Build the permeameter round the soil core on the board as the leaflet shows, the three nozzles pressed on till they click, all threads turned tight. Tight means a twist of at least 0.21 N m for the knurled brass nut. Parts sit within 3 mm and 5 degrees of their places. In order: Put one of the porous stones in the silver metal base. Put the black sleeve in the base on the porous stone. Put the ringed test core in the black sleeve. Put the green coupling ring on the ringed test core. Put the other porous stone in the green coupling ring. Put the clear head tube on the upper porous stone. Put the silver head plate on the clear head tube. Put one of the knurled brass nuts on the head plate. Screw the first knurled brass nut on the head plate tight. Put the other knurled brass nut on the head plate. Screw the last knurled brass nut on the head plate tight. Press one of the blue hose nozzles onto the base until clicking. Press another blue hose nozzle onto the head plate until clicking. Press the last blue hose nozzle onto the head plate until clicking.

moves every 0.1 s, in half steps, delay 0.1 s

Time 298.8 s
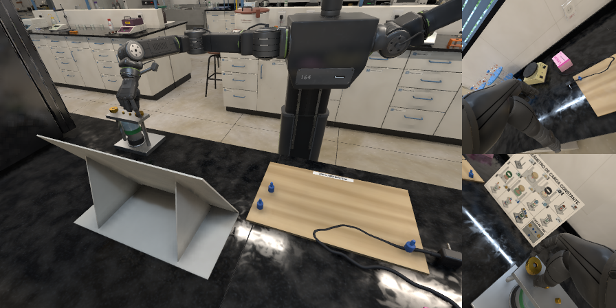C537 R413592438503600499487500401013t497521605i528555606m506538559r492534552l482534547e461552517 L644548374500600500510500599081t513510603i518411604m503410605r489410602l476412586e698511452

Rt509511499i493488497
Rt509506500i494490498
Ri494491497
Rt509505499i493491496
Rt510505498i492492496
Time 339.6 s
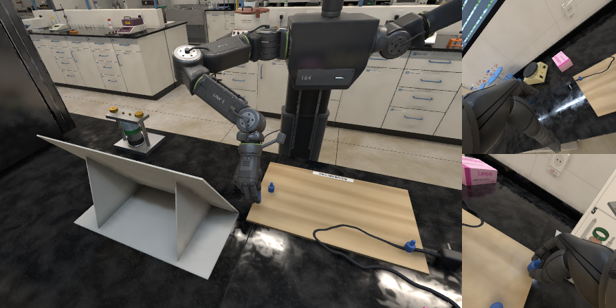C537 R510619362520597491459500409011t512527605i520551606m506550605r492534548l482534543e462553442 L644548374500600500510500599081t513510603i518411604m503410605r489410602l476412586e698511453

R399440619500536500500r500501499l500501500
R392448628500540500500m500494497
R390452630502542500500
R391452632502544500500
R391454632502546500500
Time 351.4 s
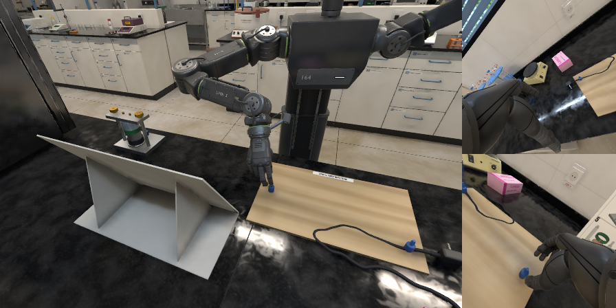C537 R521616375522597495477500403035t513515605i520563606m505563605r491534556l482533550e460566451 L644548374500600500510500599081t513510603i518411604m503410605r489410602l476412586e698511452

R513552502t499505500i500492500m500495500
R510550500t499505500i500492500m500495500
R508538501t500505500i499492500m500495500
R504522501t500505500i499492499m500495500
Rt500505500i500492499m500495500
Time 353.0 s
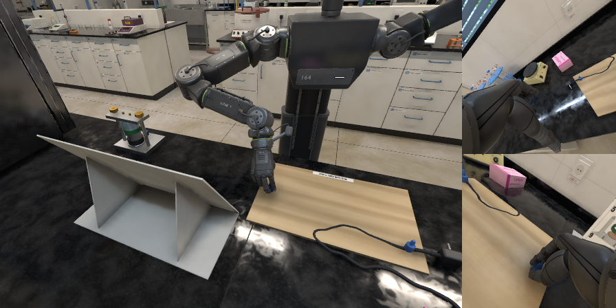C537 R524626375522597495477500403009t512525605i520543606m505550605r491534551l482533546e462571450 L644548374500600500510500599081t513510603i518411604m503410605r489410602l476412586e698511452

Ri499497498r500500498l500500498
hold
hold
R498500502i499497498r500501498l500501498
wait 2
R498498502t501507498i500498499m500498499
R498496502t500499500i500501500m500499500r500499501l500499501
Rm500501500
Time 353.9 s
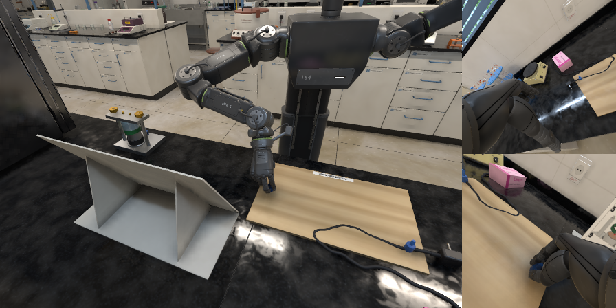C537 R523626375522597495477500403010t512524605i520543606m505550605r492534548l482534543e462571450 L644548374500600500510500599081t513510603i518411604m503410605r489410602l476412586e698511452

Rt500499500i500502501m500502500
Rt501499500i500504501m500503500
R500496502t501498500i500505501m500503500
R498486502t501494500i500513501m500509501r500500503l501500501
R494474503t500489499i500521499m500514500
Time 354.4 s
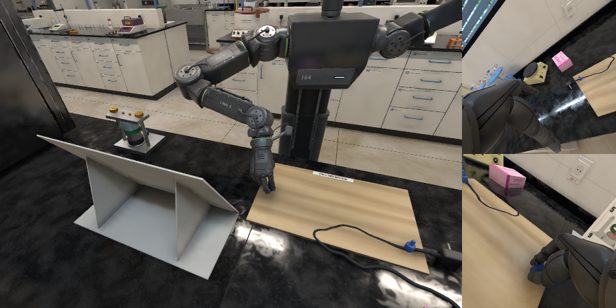C537 R523625375522597495477500403015t512521605i519544606m505554605r492533549l482533544e462571450 L644548374500600500510500599081t513510603i518411604m503410605r489410602l476412586e698511452

R490460504i500520499l501500504
R487450504t500496500i500513498m501506500r500500502
R489452504i501506499e489470506
R490460504r500500502e492476503
Rl500500501
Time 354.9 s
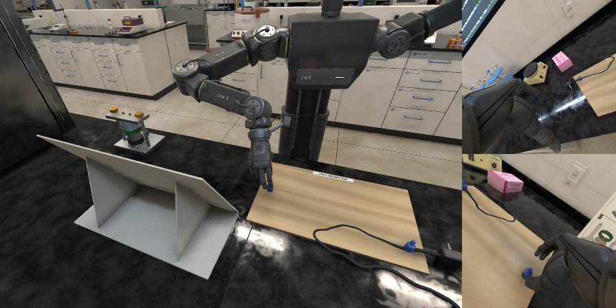C537 R522617376522597495477500403041t512512605i520566606m506566605r492533553l482533548e460567451 L644548374500600500510500599081t513510603i518411604m503410605r489410602l476412586e698511452

Rr500500502l500500501
Rl500500501
Rl500500501
R500498502
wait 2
R499510504t500504500i500497500m500497500
R499524506t500506500i500494500m500495500
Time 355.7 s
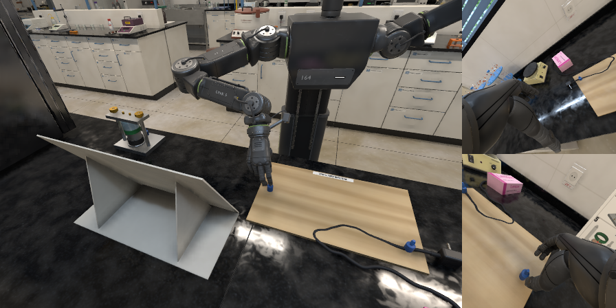C537 R521615376522597495477500403041t512513605i520566606m506566605r492533555l482533550e460565451 L644548374500600500510500599081t513510603i518411604m503410605r489410602l476412586e698511452

R503542506m500495500
R509552505t500506500i500494500m500495500
R511548502t500505500i500494500m500495500
R508538501t500505500i500494500m500495500
Rt500506500i500494500m500495500
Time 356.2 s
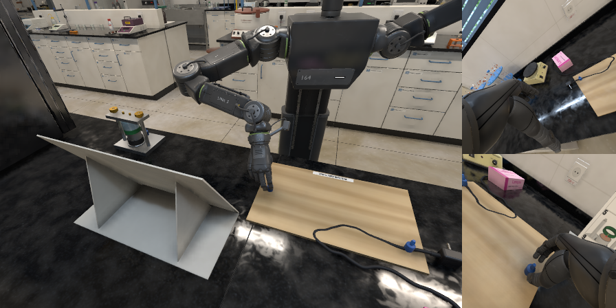C537 R522623376522597495477500403026t512520605i520558606m506559605r492533555l482533550e461569451 L644548374500600500510500599081t513510603i518411604m503410605r489410602l476412586e698511452

R502510502t500505500i500494500m500495500
Rt500506500i500494500m500494500
Rt500506500i500493500m500494500
Rt500501499i500499499m500497499
Rt501508497i499496498
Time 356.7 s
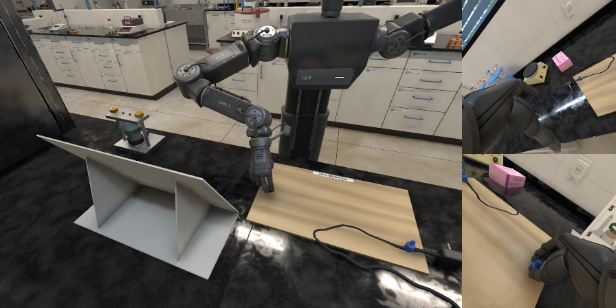C537 R522626376522597495477500403013t512526606i521550606m506552606r492533555l482533550e461570451 L644548374500600500510500599081t513510603i518411604m503410605r489410602l476412586e698511452

Rt502514495i498494497m499496497r500501498l500500498
Rt502518494i498492497m499494497r500500497
Ri498491497m499493497
Rr500500498l501500498
Rr500500498
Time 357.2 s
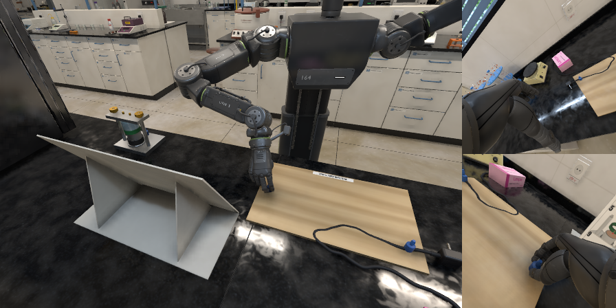C537 R522626376522597495477500403010t512528604i520550606m505551605r492533553l482533548e461570451 L644548374500600500510500599081t513510603i518411604m503410605r489410602l476412586e698511452

Rr500500498l501501498
hold
Rr500500498l500500498
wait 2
R497480505r500501498l500501499
R489458508
R467430520498502500500
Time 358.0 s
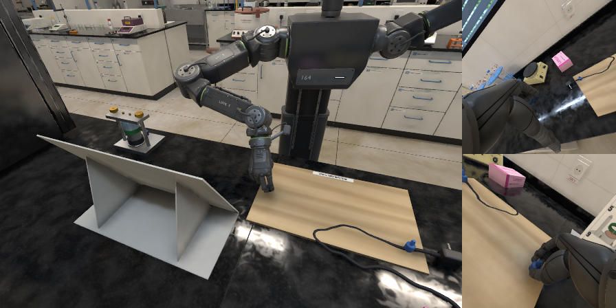C537 R522624376522597495477500403010t512528604i520550606m505551605r492534548l482534544e461570451 L644548374500600500510500599081t513510603i518411604m503410605r489410602l476412586e698511452

R439410537
R408406554500504500500t501515495r499501499l500501499
R384412567500504500500
R371420575502506500500
R365422578500506500500
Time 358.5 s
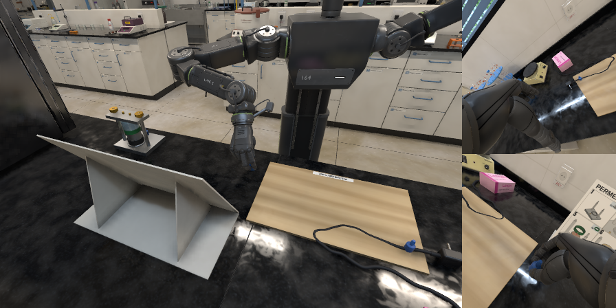C537 R507608384522597493475499403010t512528604i520550606m505551605r491535547l482536543e454560465 L644548374500600500510500599081t513510603i518411604m503410605r489410602l476412586e699511452

R363424578500506500500
R361426578500506500500
R360428581500506500500e524444638
R360430581500508500500e531458624
R358434581500508500500e536468614
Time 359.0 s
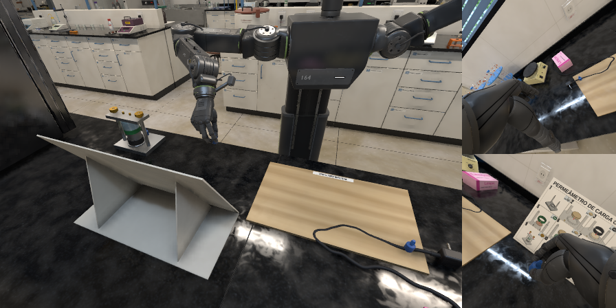C537 R480594400521597493471499404010t512528604i520550606m505551605r491535547l482536543e454545494 L644548374500600500510500599081t513510603i518411604m503410605r489410602l476412586e698511452

R356442583500508500500e537478599
R354452584500506500500
R352462584500508500500
R350470586
R350476586500508502500
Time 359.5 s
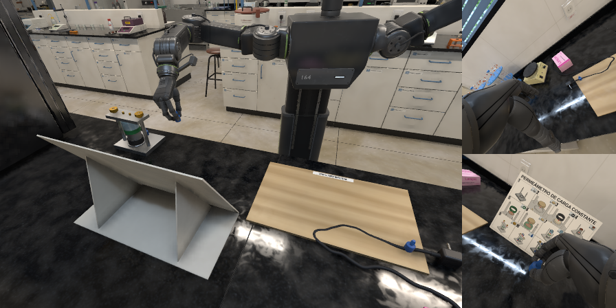C537 R451584416522597492466499406010t512528604i520550606m505551605r491535547l482536543e461540514 L644548374500600500510500599081t513510603i518411604m503410605r489410602l476412586e698511452

R348480587500506502500
R350482586500506502500
R352484586500506502500
R358488583
R374502572502504502500
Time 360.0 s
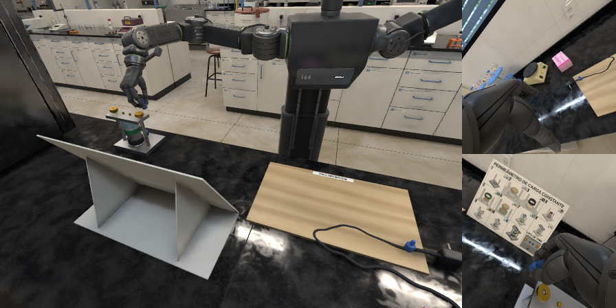C537 R420580433521597490462499408010t512528604i520550606m505551605r491535547l482536543e463542519 L644548374500600500510500599081t513510603i518411604m503410605r489410602l476412586e698511452

R397520560
R430532540502502502500
R459536523
R484528511
R495514505
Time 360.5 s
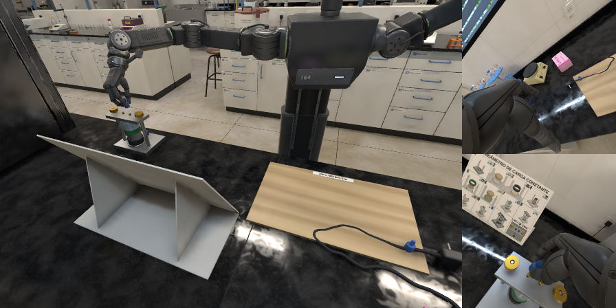C537 R403584442521597490461499408010t512528604i520550606m505551605r491535547l482536543e460545514 L644548374500600500510500599081t513510603i518411604m503410605r489410602l476412586e698511452

hold
hold
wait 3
R504498501
R506498501
hold
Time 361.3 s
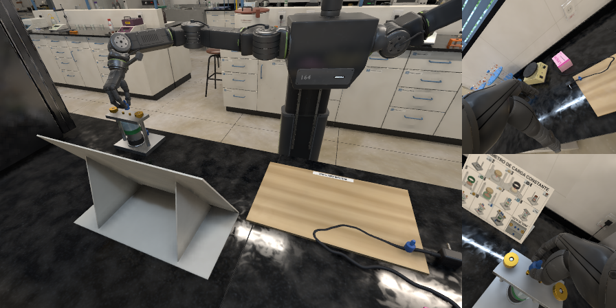C537 R403585442521597491460500408010t512528604i520550606m505551605r491535547l482536543e460545513 L644548374500600500510500599081t513510603i518411604m503410605r489410602l476412586e698511452

hold
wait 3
Rt503515495i498490496r500501500
hold
hold
R505502503499500504500
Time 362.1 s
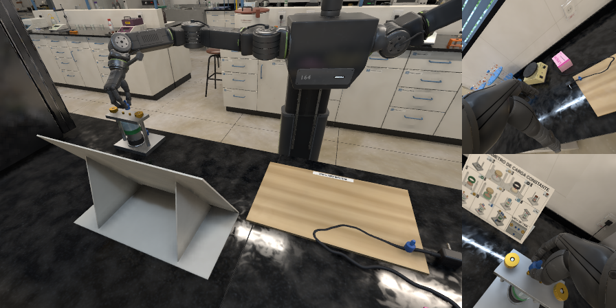C537 R403585442521597491460500408010t512528604i520549605m505551605r491536547l482536543e460545514 L644548374500600500510500599081t513510603i518411604m503410605r489410602l476412586e698511452

R507508503497500509500
R507516503
R505520503
R502520502498500502500
R502518502
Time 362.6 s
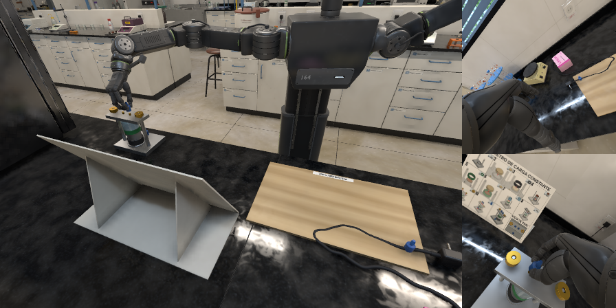C537 R403588443517598490461497408010t512527604i520549605m505551605r491536547l482536543e461545515 L644548374500600500510500599081t513510603i518411604m503410605r489410602l476412586e698511452

R502512502
R502506502
hold
hold
hold
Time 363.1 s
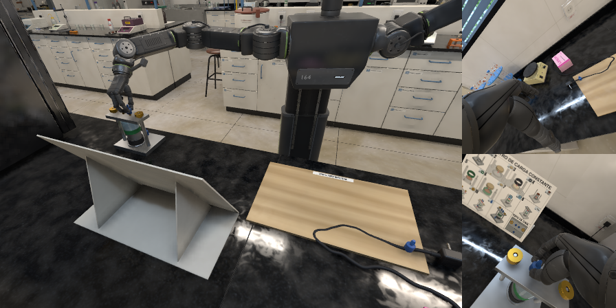C537 R404590442517598489460497408010t512527604i520549605m505551605r491536547l482536543e461546516 L644548374500600500510500599081t513510603i518411604m503410605r489410602l476412586e698511452

hold
hold
Rt503522491i497487495m500491496
Rt503525490i497486495m500490496
R500502502i497486494
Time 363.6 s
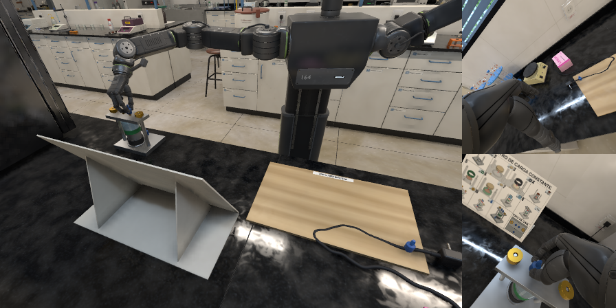C537 R404590442517598489460497408010t512528604i520549605m505551605r491536547l482536543e461546516 L644548374500600500510500599081t513510603i518411604m503410605r489410602l476412586e698511452

Ri498485494
R500506502m500489495
R500508502
R500512500
R502516500
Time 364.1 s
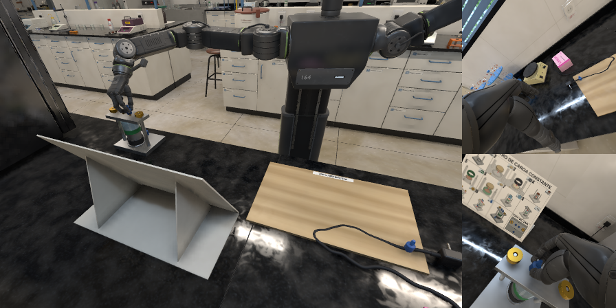C537 R403590443517598489460497408009t512528604i521548605m505551605r491536547l482536543e461546516 L644548374500600500510500599081t513510603i518411604m503410605r489410602l476412586e698511452

R502518500
R500520502
R500522502
R498524502
hold
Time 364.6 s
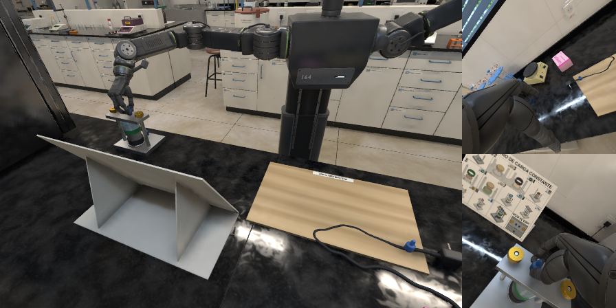C537 R404591442516598489460496408009t512528604i521548605m505551604r491536547l482536543e461547516 L644548374500600500510500599081t513510603i518411604m503410605r489410602l476412586e698511452

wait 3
R500514500
hold
R500508500
R500502500t505524490i496486494
R500500500
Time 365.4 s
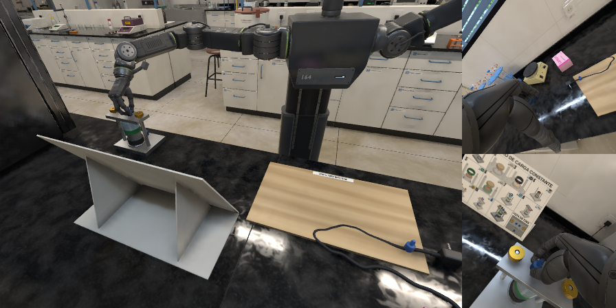C537 R404592443516598489460496408009t511529604i521548605m505552605r491536547l482536543e461547515 L644548374500600500510500599081t513510603i518411604m503410605r489410602l476412586e698511452

hold
hold
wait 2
R500498500t502513496i497493497m500494498
R500496500t500501500i500499500m500499500
R500494500t500499500i500501500m500501500
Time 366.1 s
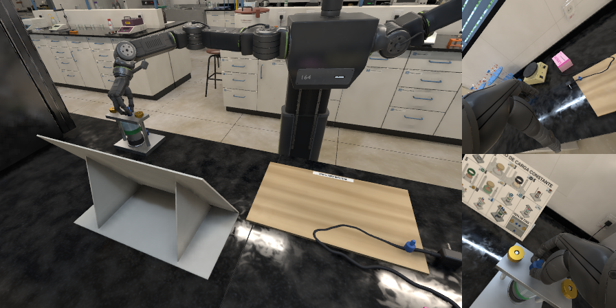C537 R404592442517598489461497408010t512528604i521548605m505552605r491536547l482536543e461547516 L644548374500600500510500599081t513510603i518411604m503410605r489410602l476412586e698511452

R502492502t500499500i500501500m500502500
R504476499t500499499i500502499m500502499
R510458496t500498500i500502500m500503500
R527442481t501492500i500510500m500508500r500500502l500498502e503494506
R549442463500498500500t501487500i499515500m500513500r500499503l500499502e505490507
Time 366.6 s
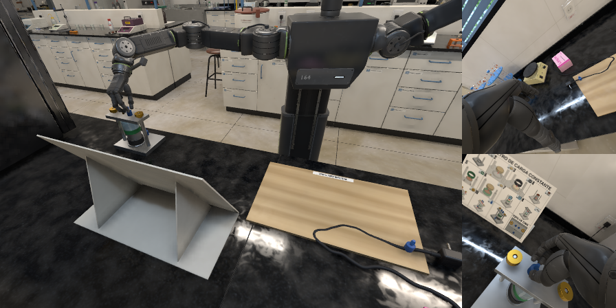C537 R404588442517598490461497408016t511525604i522551605m505555605r491536547l482536543e461546516 L644548374500600500510500599081t513510603i518411604m503410605r489410602l476412586e698511452

R579460438500496500500t501490500m500510500r500498506l500499503
R604484417500494500500i499507500m500504500l500499502
R622510404500492498500r500500503l501498503
R629528399500492498500r500500502l501499503
R632540396500492498500r500500502l501499502
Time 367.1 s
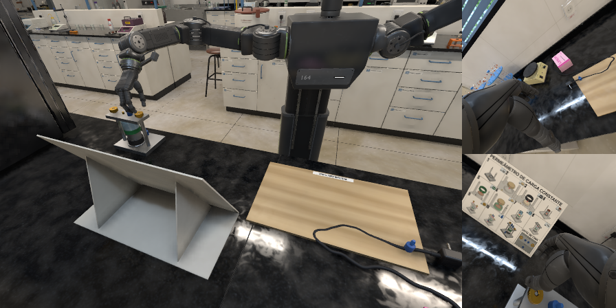C537 R421583428517598491463497407040t512513605i520566605m505566605r491534553l482533547e461543516 L644548374500600500510500599081t513510603i518411604m503410605r489410602l476412586e698511452

R632544396500492498500
R632546396500490498500r500500501l500500501
R632546396500490498500
R634546396500490498500
R634546396498490498500l500500501
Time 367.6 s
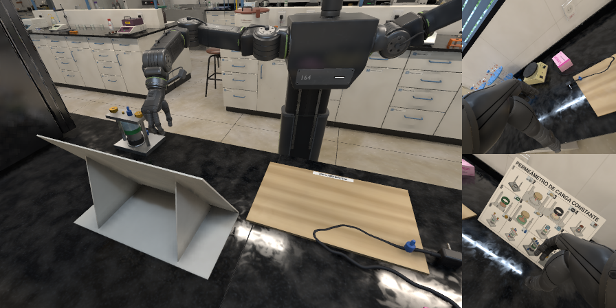C537 R447592407518598493469499405040t512513605i520566605m505565605r492534555l482532549e457542507 L644548374500600500510500599081t513510603i518411604m503410605r489410602l476412586e698511452

R632544396498492498500
R633544398498492498500
R635540400500492498500
R637538402500490498500
R642534405500490498500e505552365
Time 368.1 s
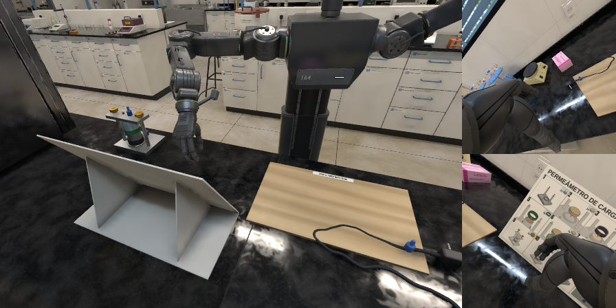C537 R473601386519598494475499403040t512513605i520566605m505565605r492534555l482532550e452549486 L644548374500600500510500599081t513510603i518411604m503410605r489410602l476412586e698511452

R643532409498492498500e517548363
R647526412498492498500
R648524416498492500500
R653520419500490500500
R653516423500490500500
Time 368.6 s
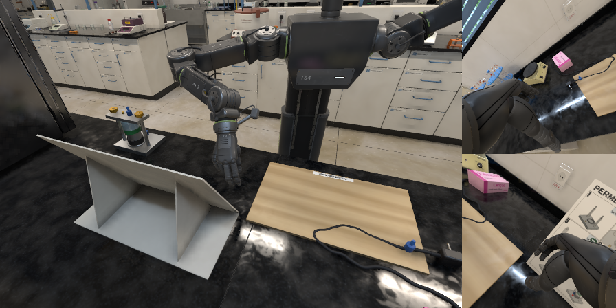C537 R502608367521598495481499402040t512513605i520566605m505565605r492534555l482532550e456559459 L644548374500600500510500599081t513510603i518411604m503410605r489410602l476412586e698511452

R656512427500492498500
R659510430498492498500e586532376
R659510432498492498500e597524380
R659508434498492500500
R659508432500492500500
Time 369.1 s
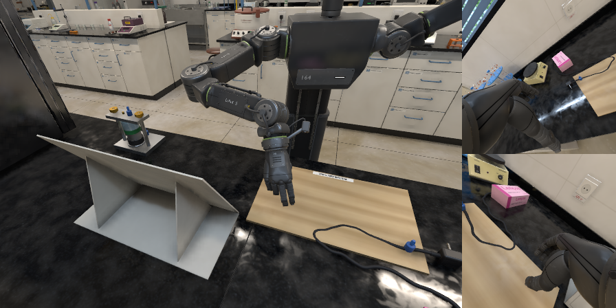C537 R533610352522598497487500401040t512513605i520566605m505565605r492534555l482532550e471566433 L644548374500600500510500599081t513510603i518411604m503410605r489410602l476412586e698511452

R659508432500492500500
R657508433500494498500
R657508433498494498500e645506423
R655508435e655500433
R651508436498496498500e663494444
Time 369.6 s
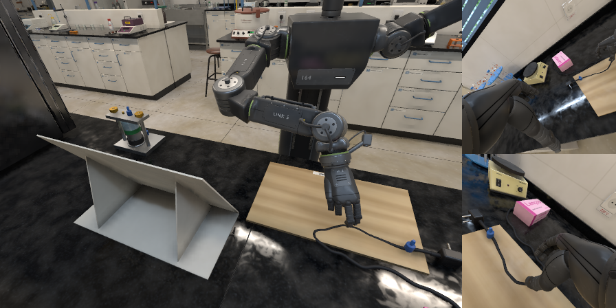C537 R565612338522598499492501400040t512513605i520566605m505565605r492534555l482532550e496569414 L644548374500600500510500599081t513510603i518411604m503410605r489410602l476412586e699511452

R638508442
R618510452498498500500
R589510463498498500500
R561510475e590490495
R532506486e555490499
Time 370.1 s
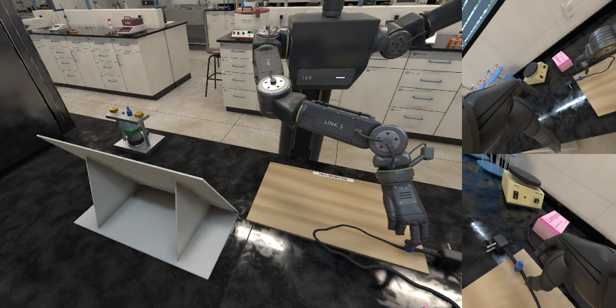C537 R590615327522598499494501400040t512513605i520566605m505565605r492534555l482532550e526568406 L644548374500600500510500599081t513510603i518411604m503410605r489410602l476412586e698511453

hold
hold
hold
hold
hold
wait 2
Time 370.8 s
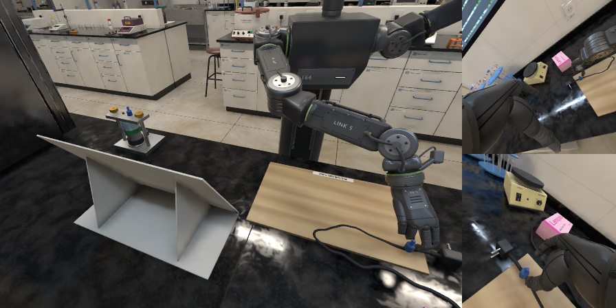C537 R593615326522598499494500400040t512513605i520566605m505565605r492534555l482532550e532567405 L644548374500600500510500599081t513510603i518411604m503410605r489410602l476412586e699511453

R494498503
R492498503
hold
hold
hold
hold
